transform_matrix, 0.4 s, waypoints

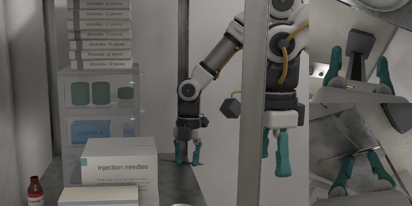R 457 -290 16, 5 9 -99, -88 47 0, 30. L 393 86 150, 0 0 -100, 0 -100 0, 72. Camera 653 631 362, -11 -97 -19, -99 12 -1
right matrix: -0.465 -0.884 0.048 0.457 -0.879 0.468 0.094 -0.290 -0.105 0.002 -0.994 0.016; gripper: 0.030
left matrix: 1.000 -0.001 0.000 0.393 -0.001 -1.000 0.001 0.086 0.000 -0.001 -1.000 0.150; gripper: 0.072

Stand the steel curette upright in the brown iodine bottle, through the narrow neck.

right matrix: -0.492 -0.868 0.062 0.457 -0.864 0.496 0.091 -0.289 -0.110 -0.009 -0.994 0.024
left matrix: 1.000 -0.001 0.001 0.393 -0.001 -1.000 0.000 0.086 0.001 0.000 -1.000 0.149
